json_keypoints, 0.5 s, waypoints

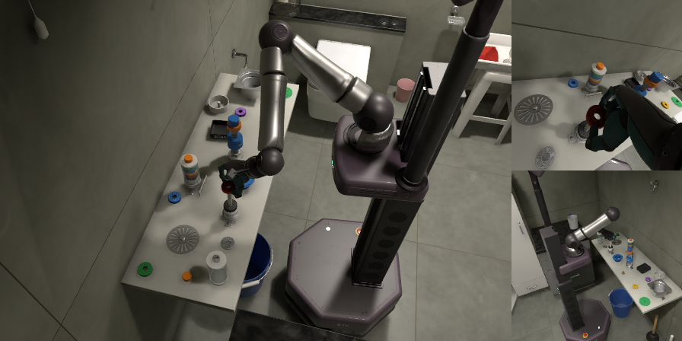R 473 156 971, 22 19 -96, 66 -75 0, 25, tips 16 19 106, 16 75 107, 6 44 64, -10 43 57, -21 41 52. Base. Camera 285 961 2070, 8 -63 -77, -99 -12 0
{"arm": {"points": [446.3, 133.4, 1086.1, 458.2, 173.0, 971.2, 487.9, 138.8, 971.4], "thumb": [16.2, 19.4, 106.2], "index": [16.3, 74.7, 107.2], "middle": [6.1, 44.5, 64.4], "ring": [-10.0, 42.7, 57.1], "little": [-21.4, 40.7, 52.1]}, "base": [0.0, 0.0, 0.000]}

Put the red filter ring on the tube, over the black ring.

{"arm": {"points": [445.3, 138.6, 1080.4, 461.4, 173.0, 965.5, 481.5, 150.2, 965.6], "thumb": [16.3, 22.9, 105.4], "index": [16.6, 70.9, 106.2], "middle": [6.0, 44.7, 65.1], "ring": [-10.1, 42.9, 57.0], "little": [-21.1, 40.7, 52.1]}, "base": [-0.1, 0.1, 0.000]}
